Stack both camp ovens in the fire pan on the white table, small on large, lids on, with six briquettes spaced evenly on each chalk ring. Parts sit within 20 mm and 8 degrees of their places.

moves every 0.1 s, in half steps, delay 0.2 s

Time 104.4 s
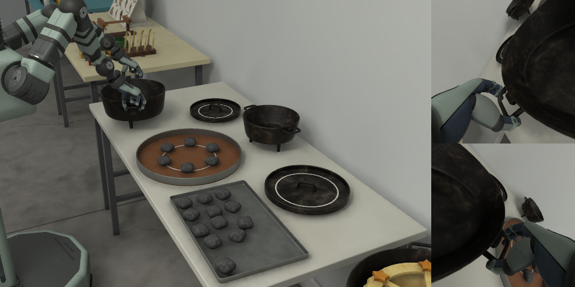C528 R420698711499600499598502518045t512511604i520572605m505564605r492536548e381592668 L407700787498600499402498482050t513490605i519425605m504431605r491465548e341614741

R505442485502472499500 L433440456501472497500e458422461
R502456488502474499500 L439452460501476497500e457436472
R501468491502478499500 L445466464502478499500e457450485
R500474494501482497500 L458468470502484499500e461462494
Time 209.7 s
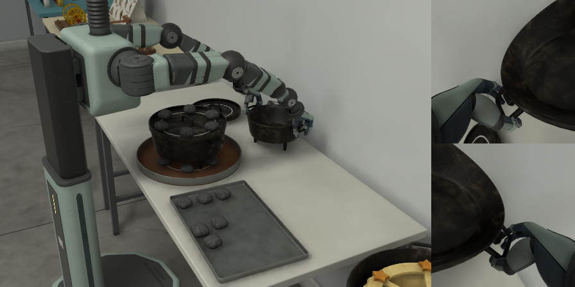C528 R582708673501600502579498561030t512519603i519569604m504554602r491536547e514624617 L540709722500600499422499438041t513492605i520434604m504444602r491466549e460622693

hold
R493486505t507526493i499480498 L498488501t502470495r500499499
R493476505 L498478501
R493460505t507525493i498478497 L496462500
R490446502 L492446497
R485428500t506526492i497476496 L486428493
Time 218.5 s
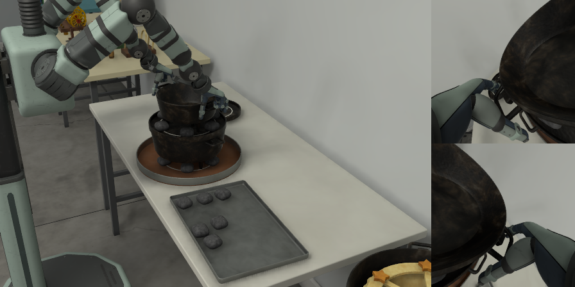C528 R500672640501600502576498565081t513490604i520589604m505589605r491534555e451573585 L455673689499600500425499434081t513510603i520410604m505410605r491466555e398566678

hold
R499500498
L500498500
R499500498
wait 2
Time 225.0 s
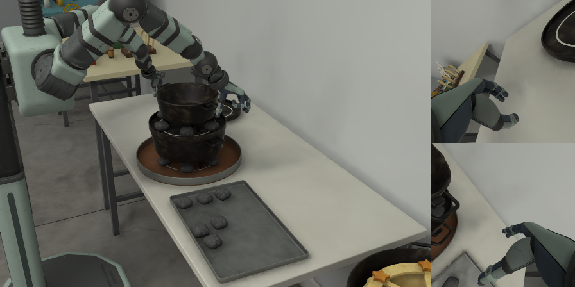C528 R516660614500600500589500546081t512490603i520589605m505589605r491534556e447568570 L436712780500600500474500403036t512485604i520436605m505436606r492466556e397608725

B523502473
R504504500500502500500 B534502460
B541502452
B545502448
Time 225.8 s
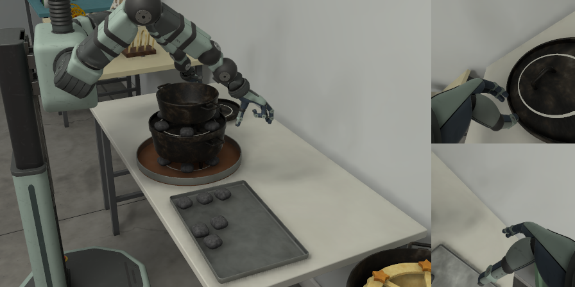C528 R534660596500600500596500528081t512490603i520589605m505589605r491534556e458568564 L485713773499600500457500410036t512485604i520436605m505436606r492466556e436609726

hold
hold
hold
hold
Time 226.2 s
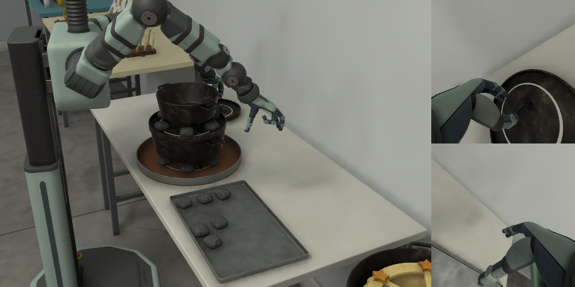C528 R539660587501600500598499522081t512490603i520589605m505589605r491534556e460568561 L503713767499600500451500413036t512485604i520436605m505436606r492466556e450608724

hold
L504502499
hold
hold
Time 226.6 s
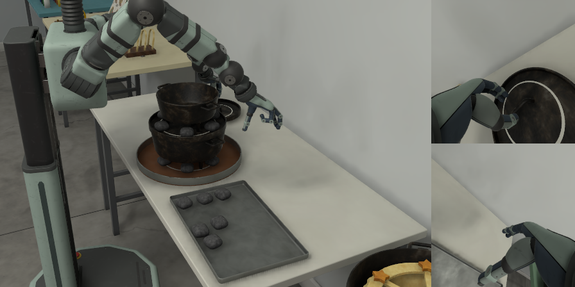C528 R538660587501600500598499522081t512490603i520589605m505589605r491534556e461568561 L501712767500600500451500413036t512485604i520436605m505436606r492466556e450609724

hold
hold
L498514501t500499500i500501500m500502499
L498532501t500496500i500504500m500505499
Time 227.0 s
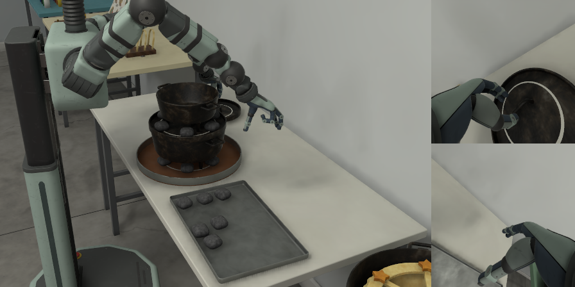C528 R538660587501600500598499522081t512490603i520588605m505589605r491534556e461568561 L502712767500600500451500413036t512485604i520436605m505436606r492466556e450608724

L498542501t500495500i500505500m500505500
L498542501m500504500
L497534499t500496500i500505500m500504500
L497522499i500505500m500505500
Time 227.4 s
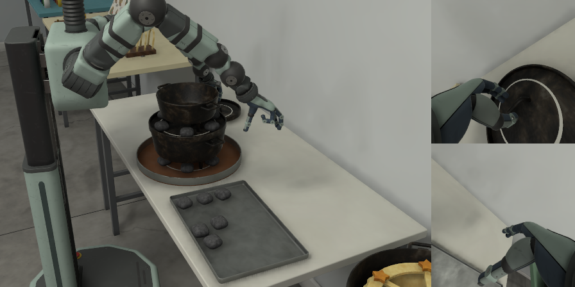C528 R538660587501600500598499522081t512490603i520589605m505589605r491534556e461568561 L502718767499600500451500413030t512482604i519440605m505440605r492466556e451614724

L497510499t500497500m500505500
Lt500497500i500505500m500505500
Lt500497500i500505500m500505500
Lt500496500i500505500m500505500
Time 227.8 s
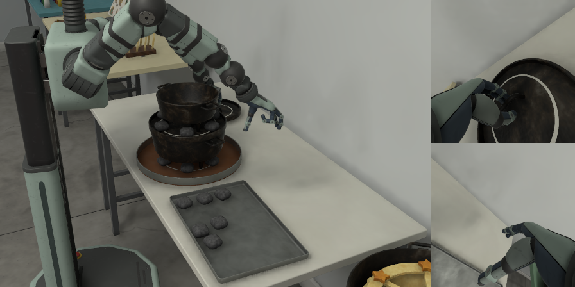C528 R538660587501600500598499522081t512490603i520589605m505589605r491534556e461568561 L501724767500600500451500413021t512478604i519445605m505445605r492466556e451619724

Lt500496500i500505500m500505500
Lt500496500i500505500m500505500
Lt500496500i500505500m500505500
Lt500496500i500506500m500505500
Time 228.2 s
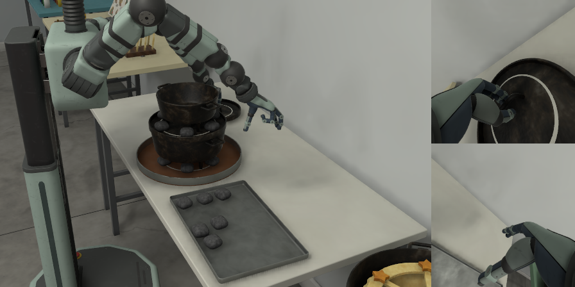C528 R538660587501600500598499522081t512490603i520589605m505589605r491534556e461568561 L502724767500600500451500413011t513475604i520451605m505451605r492466556e451619724

Lt500496501i500501500m500504500
Lt500496500i500500499m500500499
Lt500495500
Lt500495499i500501499m500501499
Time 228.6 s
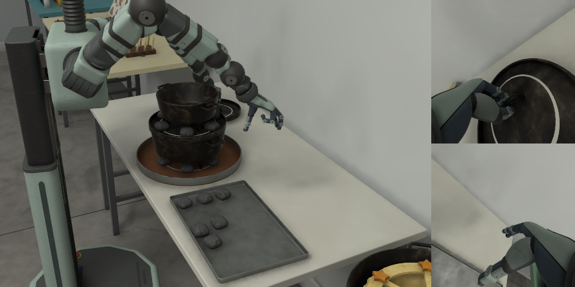C528 R538660587501600500598499522081t512490603i520589605m505589605r491534556e461568561 L502724768500600500451500413003t513470604i520454606m505456606r492466556e451619724

Lt502484494i498510497m499509496r500500499
Lt504471484i496518493m498517491r500500497
Lt506463474i494523488m498521486
L498486501m498518488
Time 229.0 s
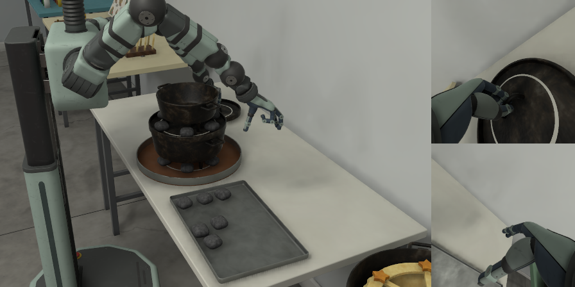C528 R538660587501600500598499522081t512490603i520589605m505589605r491534556e461568561 L501724767500600500451500413000t513466604i520454605m505456605r492466556e451619724

L498472501i495521488r500500498
L496454500t505466476r500500498
L495436498t506465475m498517488r500500498
L490422496501498497500r500500498
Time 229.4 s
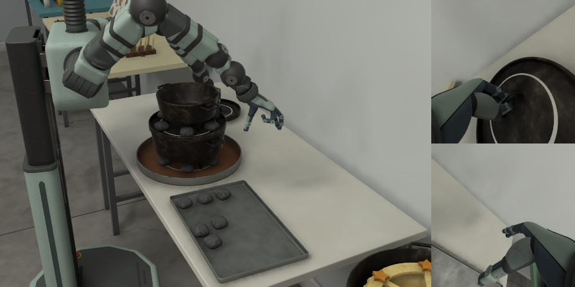C528 R539660588501600500598499522081t512490603i520589605m505589605r491534556e461568561 L501724767499600499451499413000t514463603i520456605m505460604r492466553e451618724

L482402492
L473394491t506465475r500500498
L468392491502498499500
L462398491500496500500
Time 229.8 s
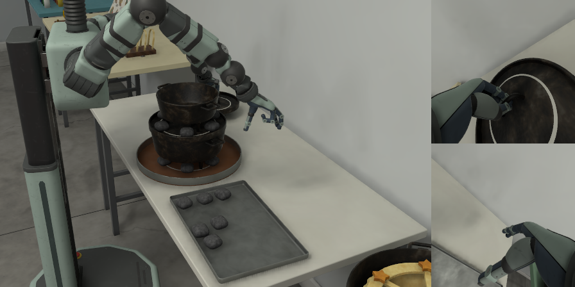C528 R538660588501600500598499522081t512490603i520589605m505589605r491534556e460568561 L499712767499600499452499412000t513463603i520456605m505460604r492466550e449606725

L462396491500496500500r500499498
L460396490502496499500
L461396488501496497500
L461396488502496499500
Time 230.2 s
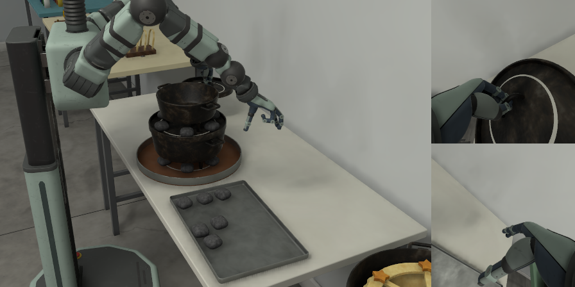C528 R538660588501600500598499522081t512490603i520589605m505589605r491534556e461568561 L491694767499600500454499411000t513463603i520456605m505460604r492466549e441588726

L459396489500496500500r500499499
L461398488500496500500
L461400490502496499500
L464408491502496499500
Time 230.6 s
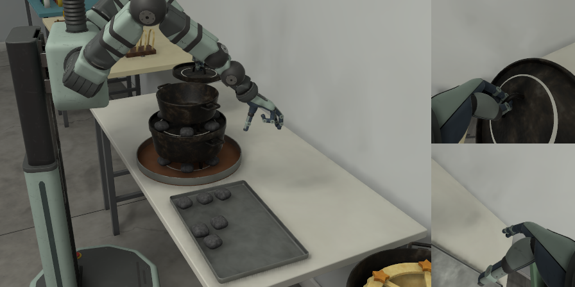C528 R538660588501600500598499522081t512490603i520589605m505589605r491534556e461568561 L483676765499600500456500410000t513463603i520456605m505460604r492465547e430573724

L467414492
L472424490499498498500
L475430491
L477440492502498499500
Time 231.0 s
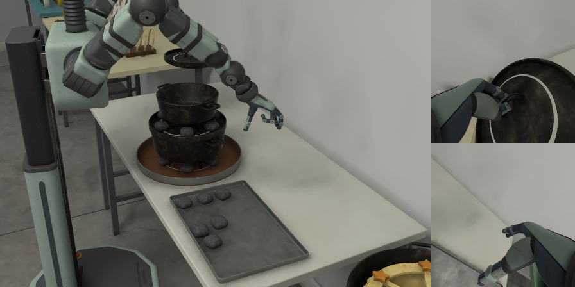C528 R538660588501600500598499522081t512490603i520589605m505589605r491534556e461568561 L476660764499600500459500409000t513463603i520456605m505460604r492464546e419562720

L480446493
L484454493500498500500
L487462494
L493472494
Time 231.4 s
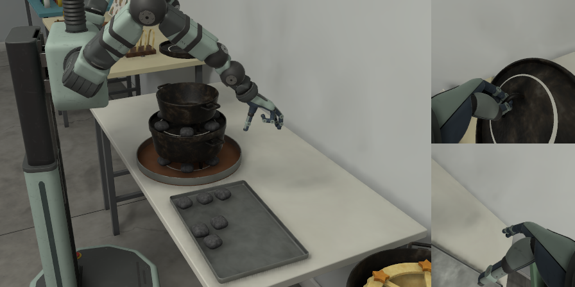C528 R538660588501600500598499522081t512490603i520589605m505589605r491534556e461568561 L471650764500600500460500408000t513463603i520456605m505460604r492464546e411556716

hold
L498484494502500499500
hold
hold
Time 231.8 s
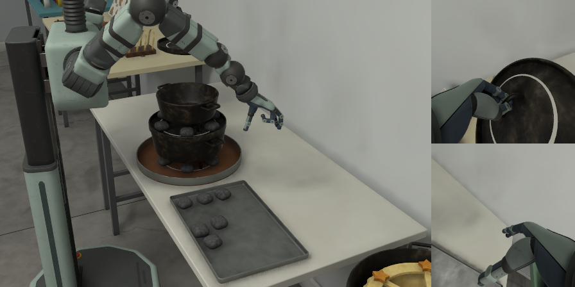C528 R538660588501600500598499522081t512490603i520589605m505589605r491534556e461568561 L470647763499600500461500408000t513463603i520456605m505460604r492464546e409555715

hold
hold
hold
L497484493
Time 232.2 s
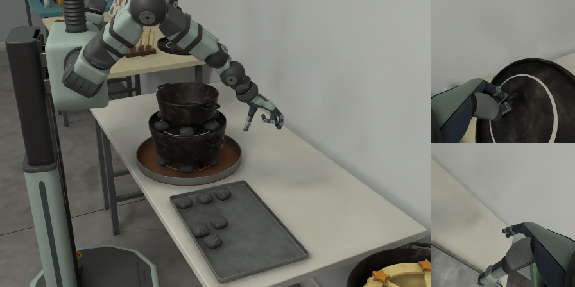C528 R538660588501600500598499522081t512490603i520589605m505589605r491534556e461568561 L470647764499600500461500408000t513463603i520456605m505460604r492464546e409555715

hold
hold
hold
L496484495 B499498499
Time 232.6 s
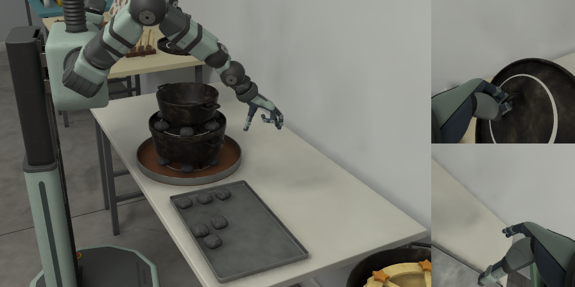C528 R538660588501600500598499522081t512490603i520589605m505589605r491534556e461568561 L470647763500600500461500408000t513463603i520456605m505460604r492464546e409555715

B497491496
B493481492
B489470487
B484459483
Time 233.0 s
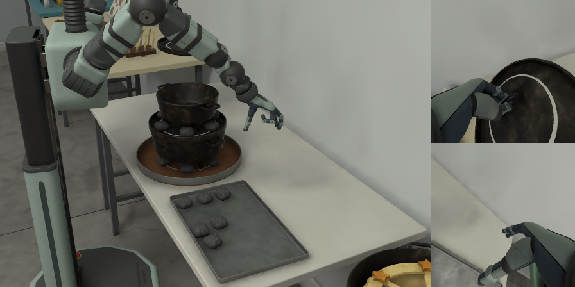C528 R538660587501600499598499521081t512490603i520589605m505589605r491534556e460568559 L470647762499600500460500408000t513463603i520456605m505460604r492464546e409555713

B481451479
B478444476
B476440474
B475437473
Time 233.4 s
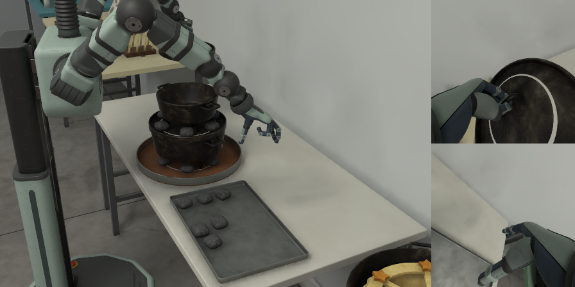C528 R533660562501600500599499517081t512490603i520589605m505589605r491534556e454568539 L474647741499600500456500410000t513463603i520456605m505460604r492464546e410554695

B475437472
B476438473
B477441474
B479446476
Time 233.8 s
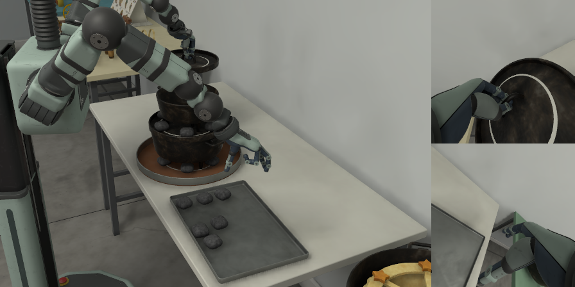C528 R522660523501600500600499509081t512490603i520589605m505589605r491534556e442568506 L477647705500600500449500414000t513463603i520456605m505460604r492464546e410555665

B481452479
B484460483
B488470487
B493481492
